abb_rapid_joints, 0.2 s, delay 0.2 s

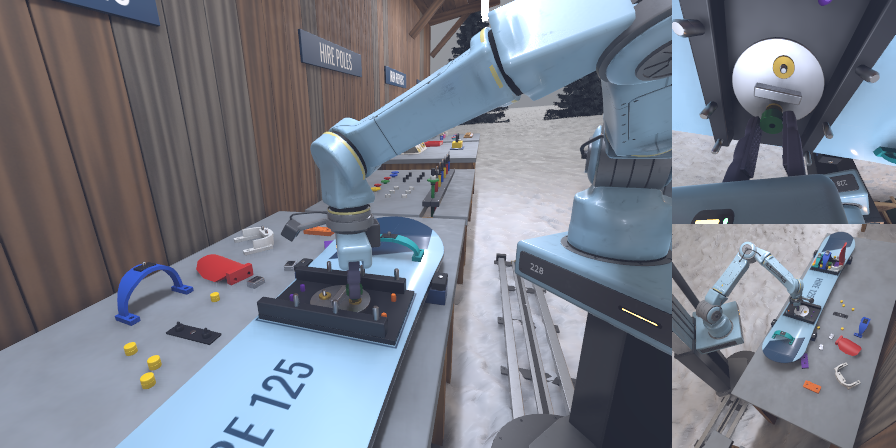R joints -39 64 -70 104 46 77 116, 573 -26 83, 1 0 -100, -24 -97 0, 25. Torso joints 568. Base. Camera 715 425 325, -25 -92 -30, -96 28 -7
MoveAbsJ [-38.5,64.2,-69.6,104.1,46.4,77.4,115.7], vmax, fine, tool0;
g_MoveTo 24.5;
Set_torso [568.3];
Set_base [0.0,0.0,0.0];

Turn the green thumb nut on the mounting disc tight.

MoveAbsJ [-41.9,72.4,-79.3,106.3,49.5,89.3,157.2], vmax, fine, tool0;
g_MoveTo 15.6;
Set_base [-0.1,-0.1,0.0];
